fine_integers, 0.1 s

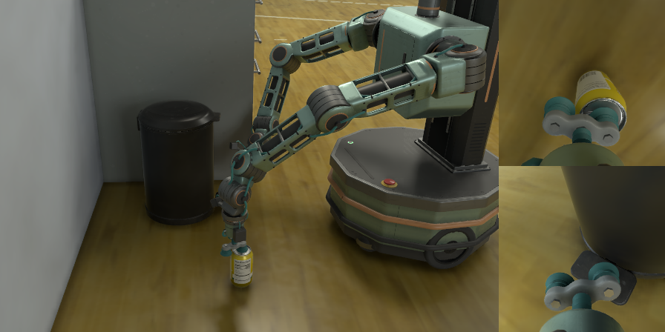R 588 -203 92, 64 40 -66, 53 -85 0, 40. L 649 214 115, 0 0 -100, -98 -20 0, 0. Camera 873 1409 982, -19 -88 -44, -98 21 2
58802,-20301,9231,-25704,-7317,-11630,4000,64856,21400,11527,-24348,19819,-17,0

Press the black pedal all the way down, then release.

59698,-19840,7169,-25758,-7233,-11654,4000,64865,21404,11239,-24333,19816,-41,0
